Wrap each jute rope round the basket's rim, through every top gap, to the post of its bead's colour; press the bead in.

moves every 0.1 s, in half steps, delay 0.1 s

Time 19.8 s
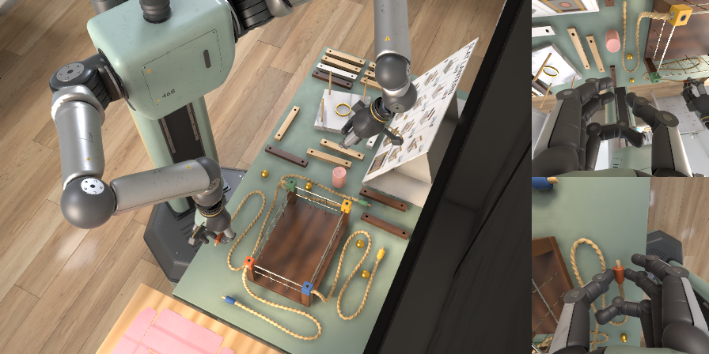C558 R445846417498600497410500544011t500483647i523524647m500512647r477479597e398732382 L532804464457589514445486418015t500516645i523481646m500484647r477522598e552712525

R543424591497554520500e614460554
R556408607495564526500e626434578
R556406598496568528500e603430584
R554400581498572529500e577426583
R548398561502574530500e546428573
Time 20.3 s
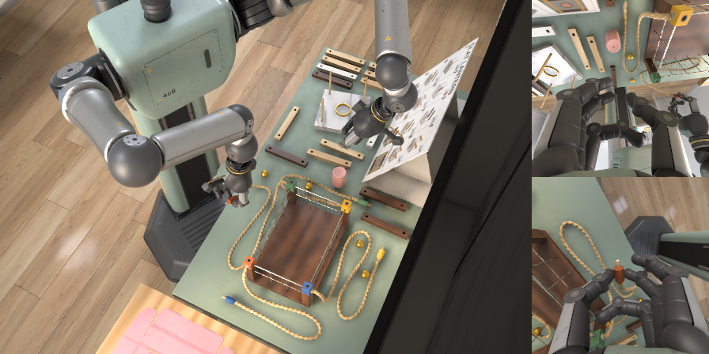C558 R457825439477597499444487582011t500483647i523524647m500512647r477479597e422719396 L532804465456589514445486418015t500516645i523481646m500484647r477522598e552712525

R543392539506578531500e523440554
R538392519508580531500e502456532
R530392496512582530500e482460512
R517398478515580527500e464474486
R502400455520582526500e439482465
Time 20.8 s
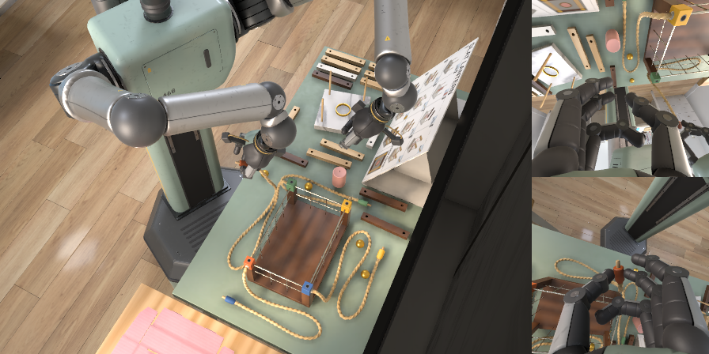C558 R467796446460587530519476595011t500483647i523524647m500512647r477479597e426704408 L532804464457589514445486418015t500516645i523481646m500484647r477522598e552712525

R488404439524582525500e423494450
R480406430525582521500e401504438
R476408429526580518500e383520428
R471408426529580514500e362540427
R468408427532578511500e352562434
